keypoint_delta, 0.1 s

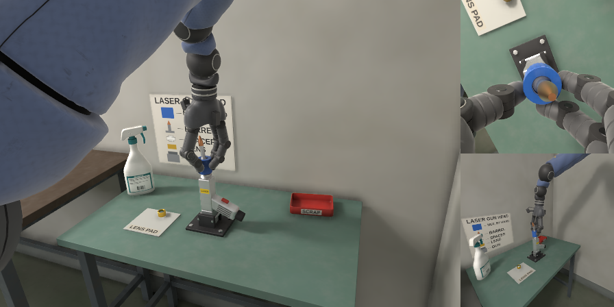R -83 329 786, -7 99 11, 74 -2 67, 19, tips 0 -22 175, 15 29 180, -15 10 173. Base. Camera 525, -2 36 93, 100 6 0

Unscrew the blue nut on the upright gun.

R506502493502497520481497500t500509497i500482494m500504502 B500500500
